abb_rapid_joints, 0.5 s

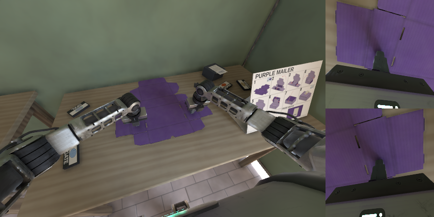R joints 33 40 -40 82 45 -77 24, 503 -301 797, 21 0 -98, 1 -100 0, 0. L joints 54 10 -76 71 44 -78 61, 499 18 798, 21 0 -98, 1 -100 0, 0. Torso joints 458. Base. Head -15 49. Camera 115 -20 1329, 64 -17 -75, -26 -97 0
T_ROB_R: MoveAbsJ [32.7,40.2,-40.5,82.4,45.1,-77.3,23.8], vmax, fine, tool0;
T_ROB_R: g_MoveTo 0.0;
T_ROB_L: MoveAbsJ [54.0,9.7,-76.2,70.9,44.0,-78.2,60.7], vmax, fine, tool0;
T_ROB_L: g_MoveTo 0.0;
Set_torso [458.4];
Set_base [0.0,0.0,0.0];
Set_head [-15.0,48.6];

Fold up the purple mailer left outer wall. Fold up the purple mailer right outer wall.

T_ROB_R: MoveAbsJ [30.0,40.2,-41.1,87.2,43.1,-77.9,27.9], vmax, fine, tool0;
T_ROB_L: MoveAbsJ [51.8,14.6,-76.4,77.8,42.9,-78.8,62.5], vmax, fine, tool0;
Set_base [-0.1,0.0,0.0];
